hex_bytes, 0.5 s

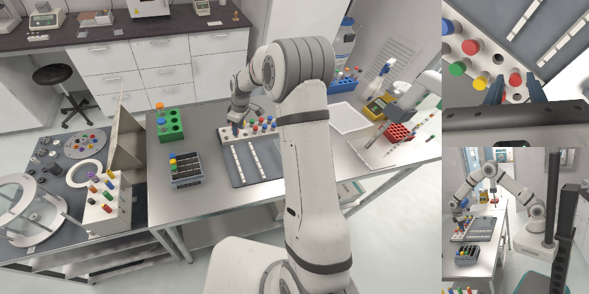R 73 627 605, 0 100 0, -53 0 -85, 37. Base. Head 13 51. Camera 700, 0 78 63, 100 0 0

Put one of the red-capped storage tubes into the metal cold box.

7FE7F88948137F57FFD4F800800800800800
